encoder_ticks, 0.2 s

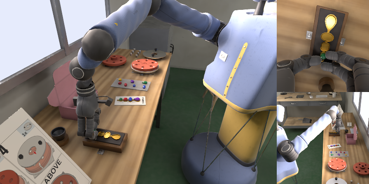R joints 114 -9 -122 57 -72 38 90, 910 181 862, 0 0 -100, 42 91 0, 3, tips 0 -15 159, 15 15 160, -15 6 159. Torso joints 468. Base. Camera 912 733 1361, -27 -81 -52, -95 32 0
3344,1949,662,2697,1224,2486,3069,3,0,-15,159,15,15,160,-15,6,159,468,0,0,2048

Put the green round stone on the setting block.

3344,1949,662,2697,1224,2486,3069,3,0,-15,159,15,15,160,-15,7,159,468,0,0,2048
